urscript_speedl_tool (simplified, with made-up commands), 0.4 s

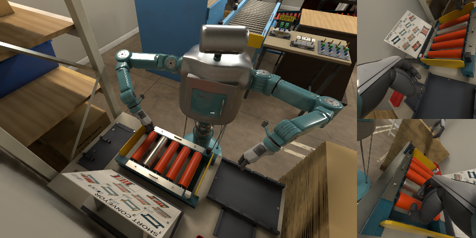R -173 808 617, 1 100 -1, 71 -1 -70, 13, tips 17 27 107, 17 67 108, 6 43 74. L 304 694 340, -1 100 0, 89 1 45, 20, tips 15 -29 125, 21 -64 125, 4 -64 125. Base. Camera 941, 1 76 65, 100 -1 0

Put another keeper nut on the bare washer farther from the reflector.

right: speedl(in_tool([-0.082, -0.048, -0.010, 0.00, -0.01, 0.71]), a=5)
right: rq_move(222)
right: set_thumb([0.000, 0.000, 0.000])
right: set_index([0.000, 0.000, 0.000])
right: set_middle([0.000, 0.000, 0.000])
left: speedl(in_tool([0.000, 0.000, 0.000, 0.00, 0.00, 0.00]), a=5)
left: rq_move(202)
left: set_thumb([0.000, 0.000, 0.000])
left: set_index([0.000, 0.000, 0.000])
left: set_middle([0.000, 0.000, 0.000])
set_base([0.000, 0.000, 0.000])
